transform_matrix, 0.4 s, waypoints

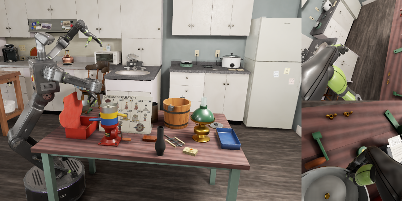R 354 -55 106, -46 5 -89, 88 -9 -46, 0, tips 15 40 124, 21 53 126, 4 51 126, -12 47 121, -28 49 109. L 483 81 610, 0 0 -100, -100 0 0, 96, tips 15 29 113, 21 -122 114, 4 -122 115, -13 -123 111, -29 -119 91. Base. Camera -276 -1942 748, 54 79 -30, 82 -57 1
right matrix: 0.103 0.881 -0.462 0.354 0.995 -0.091 0.047 -0.055 -0.001 -0.464 -0.886 0.106; gripper: 0.000; thumb: 0.015 0.040 0.124; index: 0.021 0.053 0.126; middle: 0.004 0.051 0.126; ring: -0.012 0.047 0.121; little: -0.028 0.049 0.109
left matrix: 0.000 -1.000 0.001 0.483 -1.000 0.000 0.001 0.081 -0.001 -0.001 -1.000 0.610; gripper: 0.096; thumb: 0.015 0.029 0.113; index: 0.021 -0.122 0.114; middle: 0.004 -0.122 0.115; ring: -0.013 -0.123 0.111; little: -0.029 -0.119 0.091
base: 0.000 0.000 0.000

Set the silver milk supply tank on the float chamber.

right matrix: 0.102 0.876 -0.471 0.375 0.995 -0.090 0.049 -0.044 0.001 -0.473 -0.881 0.202; thumb: 0.017 0.059 0.116; index: 0.020 0.039 0.120; middle: 0.005 0.044 0.123; little: -0.027 0.049 0.109
left matrix: 0.000 -1.000 0.003 0.483 -1.000 0.000 0.001 0.081 -0.001 -0.003 -1.000 0.610; thumb: 0.016 0.029 0.113; ring: -0.013 -0.123 0.112
